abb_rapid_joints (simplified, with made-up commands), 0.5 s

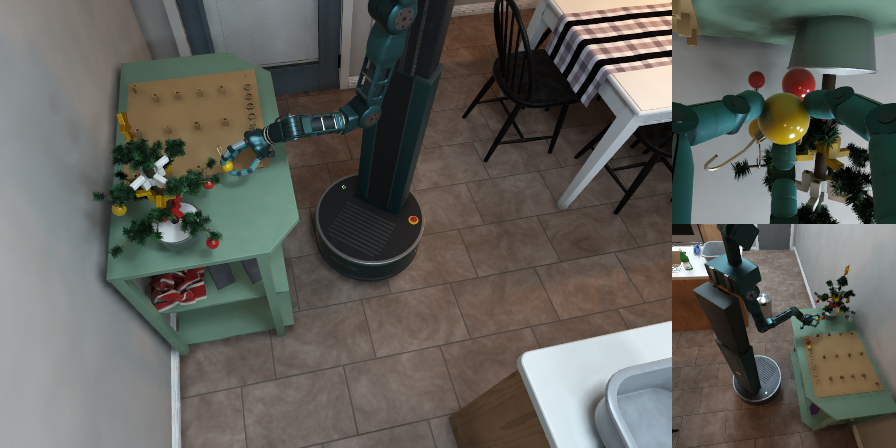R joints 30 4 104 -39 -67 -40, 498 -314 945, 80 -46 -39, 60 69 41, 33, tips 0 -25 152, 21 12 152, -22 13 152. Torso joints 720. Base. Camera 1129 412 2048, -47 -25 -85, -50 87 2
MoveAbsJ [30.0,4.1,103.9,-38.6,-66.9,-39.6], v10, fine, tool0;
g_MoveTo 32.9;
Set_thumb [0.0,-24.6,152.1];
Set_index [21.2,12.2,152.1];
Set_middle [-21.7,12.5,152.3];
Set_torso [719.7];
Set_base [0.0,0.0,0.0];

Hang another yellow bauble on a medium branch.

MoveAbsJ [21.9,1.3,110.5,-47.1,-59.1,-70.0], v150, fine, tool0;
g_MoveTo 17.9;
Set_thumb [0.0,-16.4,148.8];
Set_index [10.0,5.7,146.9];
Set_middle [-10.4,6.0,147.1];
